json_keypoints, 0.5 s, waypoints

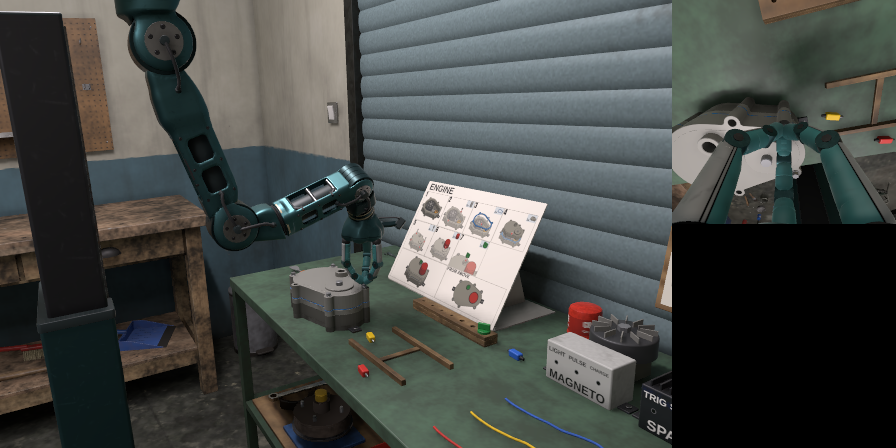R 472 19 106, -1 -1 -100, -67 -75 1, 0, tips 0 -9 153, 5 3 151, -6 4 151. Base. Camera -109 -996 520, 44 87 -24, 89 -46 -5
{"arm": {"points": [473.1, 20.0, 226.4, 479.1, 26.7, 106.3, 465.8, 11.8, 106.5], "thumb": [0.0, -8.6, 152.5], "index": [5.0, 2.9, 150.9], "middle": [-6.4, 3.7, 150.9]}, "base": [0.0, 0.0, 0.000]}

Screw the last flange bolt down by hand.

{"arm": {"points": [470.5, 21.1, 216.4, 479.3, 23.8, 96.3, 460.3, 17.7, 96.4], "thumb": [0.0, -6.0, 150.3], "index": [4.4, 2.1, 150.3], "middle": [-5.5, 2.7, 150.4]}, "base": [0.0, 0.0, 0.001]}
